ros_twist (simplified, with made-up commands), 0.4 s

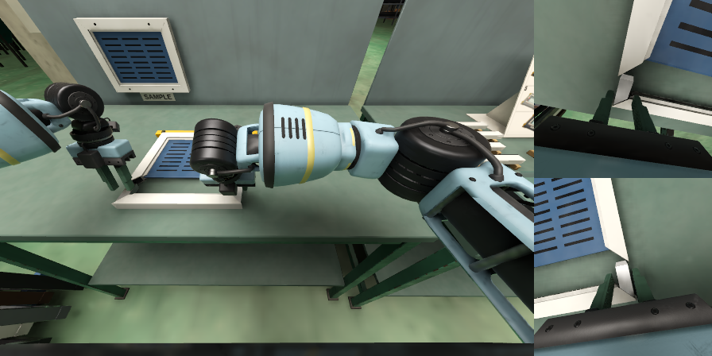R 521 80 45, 41 0 -91, -1 -100 0, 33. L 522 389 47, -24 1 -97, 0 -100 -1, 33. Base. Head 0 47. Camera 211 0 408, 68 0 -73, 0 -100 0

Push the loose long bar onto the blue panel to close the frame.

right_twist: {linear: {x: -0.130, y: 0.019, z: 0.005}, angular: {x: 0.00, y: 0.13, z: 0.00}}
right_gripper: {position: 0.000}
left_twist: {linear: {x: -0.098, y: -0.012, z: 0.001}, angular: {x: -0.01, y: -0.85, z: 0.00}}
left_gripper: {position: 0.000}
cmd_vel: {linear: {x: 0.000, y: 0.000}, angular: {z: 0.000}}
head: {pan: 0.00, tilt: 0.00}
